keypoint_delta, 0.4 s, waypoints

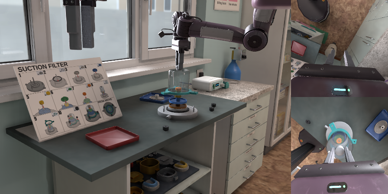R 158 204 1364, 0 100 0, -19 0 98, 31. L -114 39 542, 0 100 0, -37 0 -93, 30. Base. Camera 438, 0 25 97, 100 -1 0

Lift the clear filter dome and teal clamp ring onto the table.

R500460509498500513502500491 L500500500500500500500500500 B500501500
